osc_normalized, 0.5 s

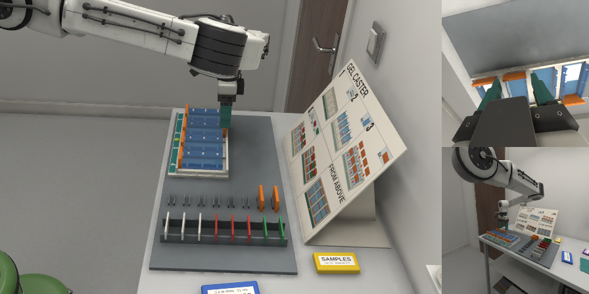R 729 257 83, 1 0 -100, 0 -100 0, 64. Base. Camera 686 -802 707, 3 82 -57, 100 0 5

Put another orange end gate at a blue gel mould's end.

[0.159, -0.544, 0.022, 0.000, 0.000, 0.000, -0.49, 0.000, 0.000, 0.000]
